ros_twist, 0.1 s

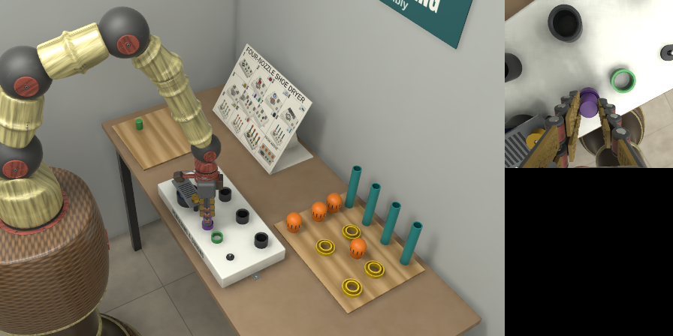R 502 11 847, -1 0 -100, -26 -97 0, 24. Base. Camera 228 -1116 2144, 25 68 -69, 95 -31 4

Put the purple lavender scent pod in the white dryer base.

twist: {linear: {x: 0.007, y: -0.001, z: -0.023}, angular: {x: 0.00, y: 0.00, z: 0.00}}
gripper: {position: 0.021}
cmd_vel: {linear: {x: 0.000, y: 0.000}, angular: {z: 0.00}}
